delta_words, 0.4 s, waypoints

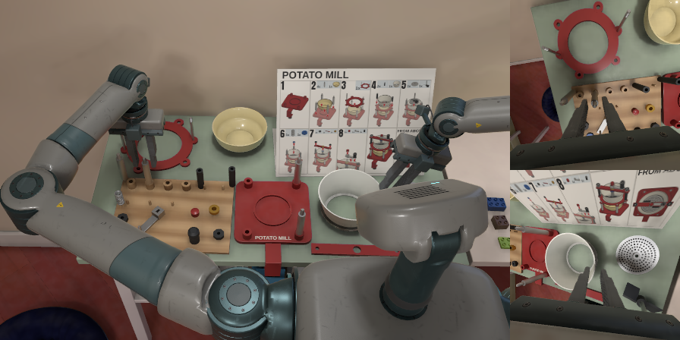R 355 1021 816, -31 95 1, 95 31 -2, 26. L -271 1014 891, 0 100 0, 100 0 -2, 34. Base. Camera 1131, 1 76 65, 100 -1 0

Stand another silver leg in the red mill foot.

R right 0 L down 22 tipaway 0 B500500500
